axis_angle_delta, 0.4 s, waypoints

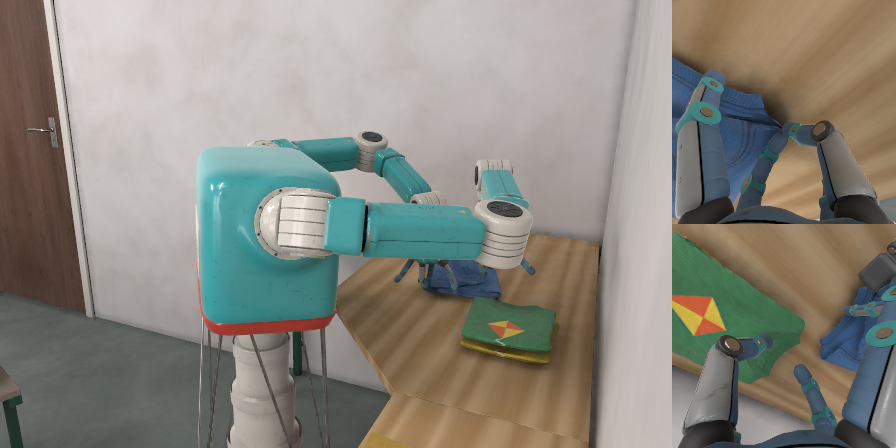R 505 -68 123, 4 4 -100, 73 68 6, 35, tips 0 -24 124, 101 0 103, 0 24 123, -96 0 108. L 436 95 23, 7 8 -99, -68 -73 -11, 0, tips 0 8 121, 75 0 122, 0 -4 119, -81 0 120. Base. Camera -127 -1104 564, 25 93 -28, 97 -26 0

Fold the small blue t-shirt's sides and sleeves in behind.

right position: 1.5 4.8 -2.4; rotation: 0.25 -0.64 -0.73 2.5; gripper: 3.5; index: -0.6 0.0 0.6; middle: 0.0 0.0 0.0; ring: 0.1 0.0 0.0
left position: -3.4 2.4 0.1; rotation: 0.01 -0.01 -1.00 5.5; thumb: 0.0 -2.2 -1.7; index: 0.0 0.0 0.0; middle: 0.0 2.7 -2.4; ring: -0.4 0.0 -0.3
base: 0.0 0.0 0.0
